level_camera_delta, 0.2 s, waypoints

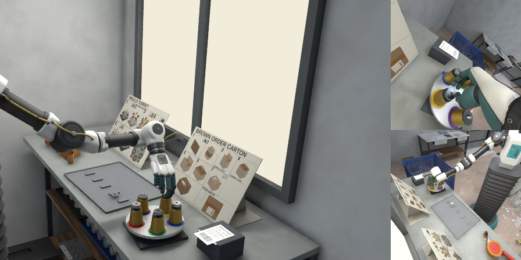R -61 690 1364, 0 100 -2, 46 -2 -89, 9, tips 4 45 118, 24 69 126, 6 69 126, -10 41 64, -21 39 57. Base. Camera 827, 2 31 95, 100 -7 0

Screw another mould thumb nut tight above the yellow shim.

R501503506502499500536t509467506i500504500m500505500r500500502l500499502 B500500500
